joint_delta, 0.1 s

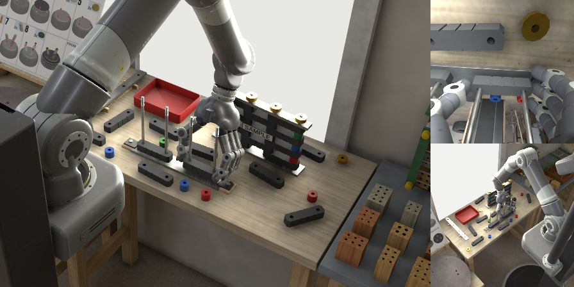R joints 6 50 3 99 -24 65 69, 502 -42 881, -42 -2 -91, 7 -100 -1, 99, tips 0 -63 175, 30 55 178, 0 59 178, -30 55 178. Torso joints 847. Base. Camera -554 -716 1975, 66 40 -63, 56 -83 6

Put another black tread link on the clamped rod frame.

R501500501500500501499497t500501500i500500500m500499500r500500500 B500500500
